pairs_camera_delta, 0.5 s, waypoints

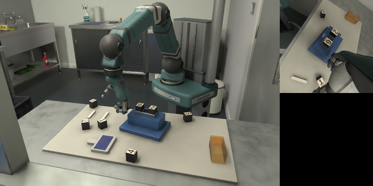R -108 44 849, -48 60 64, 68 72 -16, 53, tips 15 0 124, 23 67 95, 5 69 100. Base. Camera 1321, -2 -91 -41

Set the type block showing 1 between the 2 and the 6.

position x=-24 y=+4 z=-4 rotation rx=-0.8 ry=-34.3 rz=-15.7 thumb thumb_x=+0 thumb_y=+0 thumb_z=+0 index index_x=+0 index_y=+0 index_z=+0 middle middle_x=+0 middle_y=+1 middle_z=+0 | base forward=+0 left=+0 turn_left=+0.0
